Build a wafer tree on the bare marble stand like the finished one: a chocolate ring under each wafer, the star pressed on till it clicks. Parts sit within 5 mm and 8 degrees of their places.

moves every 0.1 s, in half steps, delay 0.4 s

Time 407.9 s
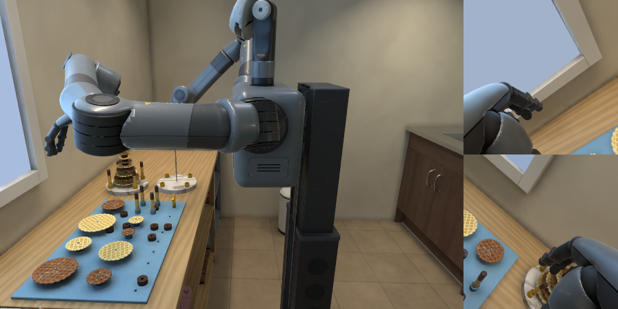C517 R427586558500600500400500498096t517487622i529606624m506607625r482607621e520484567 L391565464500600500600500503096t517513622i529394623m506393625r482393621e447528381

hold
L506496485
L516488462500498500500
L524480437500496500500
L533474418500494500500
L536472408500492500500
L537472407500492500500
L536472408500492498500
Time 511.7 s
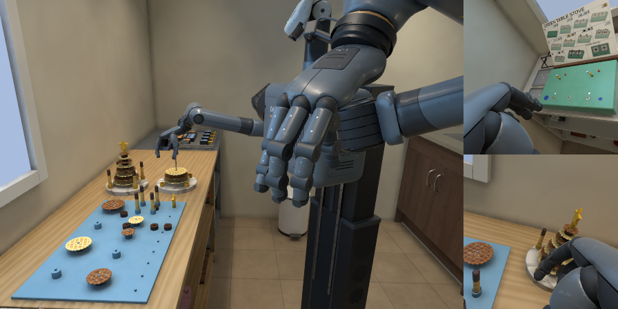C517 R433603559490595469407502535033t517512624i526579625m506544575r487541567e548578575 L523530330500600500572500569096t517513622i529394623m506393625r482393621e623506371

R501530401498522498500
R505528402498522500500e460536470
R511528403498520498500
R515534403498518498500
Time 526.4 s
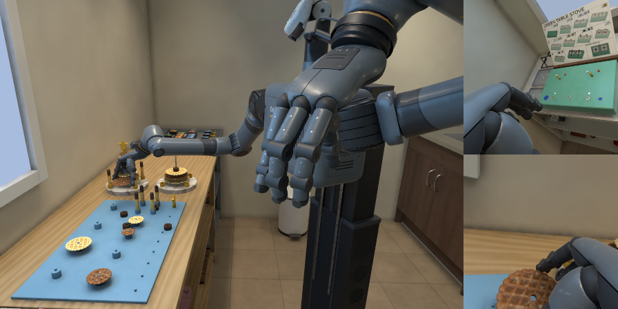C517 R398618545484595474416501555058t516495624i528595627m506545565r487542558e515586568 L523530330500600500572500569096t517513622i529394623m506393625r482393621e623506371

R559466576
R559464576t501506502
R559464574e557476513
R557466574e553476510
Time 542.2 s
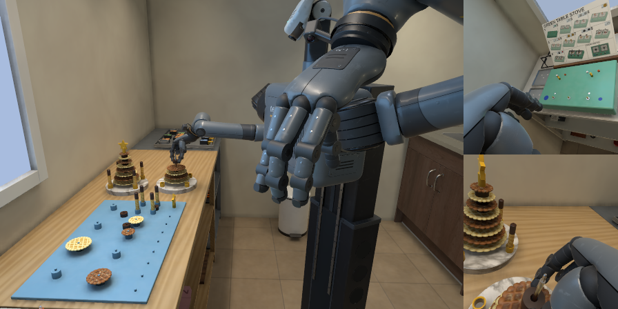C517 R438619596480594474431505572012t517526623i525564625m506545563r486543557e554578573 L523530330500600500572500569096t517513622i529394623m506393625r482393621e623506371

hold
R500500500500502500500t501505499i500495499
R500500500500504500500t500501500i500499500
Rt500499500i500501500
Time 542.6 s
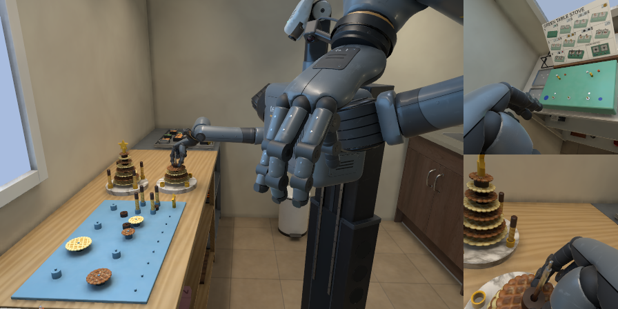C517 R438622596480594474431505572012t517526623i525564625m506545563r486543557e554579572 L523530330500600500572500569096t517513622i529394623m506393625r482393621e623506371

Rt500498500i500501500
Rt500498500i500502500
Rt500497500i500503500
Rt500492500i501510500m500499504r500499504
R500488500t500487500i501514500m500500506r500499505
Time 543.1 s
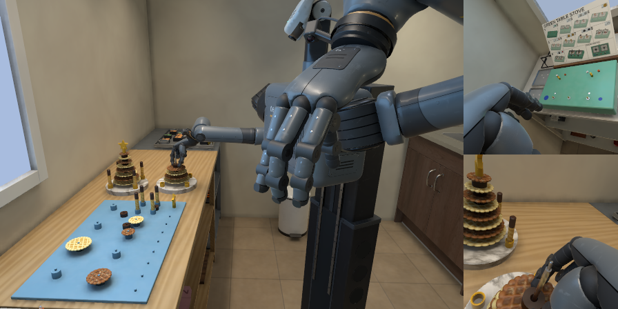C517 R438622596479594474432505573015t517524623i525565625m506545563r486543557e554579572 L523530330500600500572500569096t517513622i529394623m506393625r482393621e623506371

R500464500500498500500t500483500i501517500m500500506r500499505
R500438498500496500500t500482500i501518499m500500506r500499505
R497414491t501482500i502518499m500500505r500499505
R492410474500498500500t501483498i502518499m500499504r500499504e492470523
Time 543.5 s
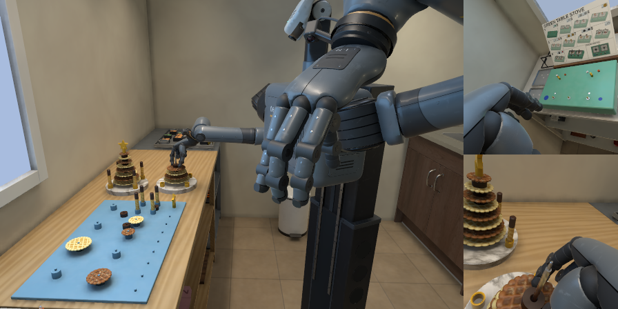C517 R438622596479594474432505573020t516521623i526569625m506545564r486543557e554579572 L523530330500600500572500569096t517513622i529394623m506393625r482393621e623506371

R481420453500496500500t500490499i501511500m500500503
R470444431i501505500
R461472415500496500500
R457498408500494500500
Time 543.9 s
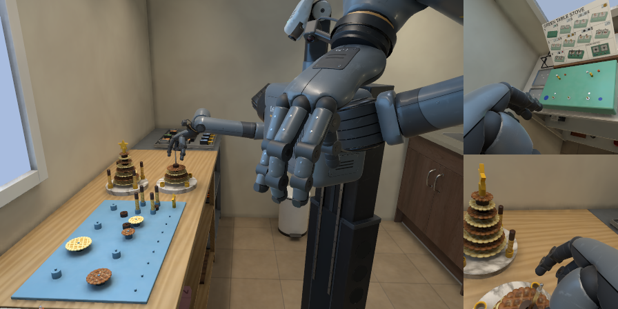C517 R438609595479594474431505572051t517500624i528591625m506544572r487541564e554576575 L523530330500600500572500569096t517513622i529394623m506393625r482393621e623506371

R457516408500494500500
R461526411500496500500e455508503
R461528411500496500500e453508503
R459530409500494500500e448512498
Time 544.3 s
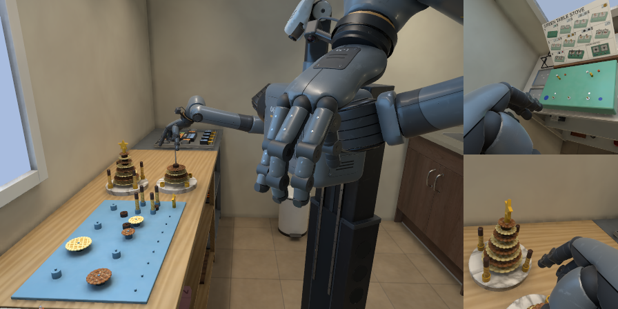C517 R431597578480594474428504570067t517490623i529603625m506544575r487540566e546573578 L523530330500600500572500569096t517513622i529394623m506393625r482393621e623507371

R459530409500494500500e442514493
R461530411500494500500e441514491
R461530411e437516486
R461530411500496502500e436518482
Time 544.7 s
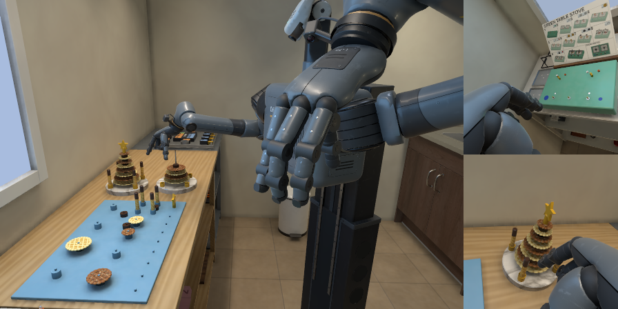C517 R423602558481595474426504567067t517490623i529602625m506544575r487540566e535576578 L523530330500600500572500569096t517513622i529394623m506393625r482393621e623506371

R459530411500494502500
R461530411500494500500
R461530411500494500500
R461530411500494500500
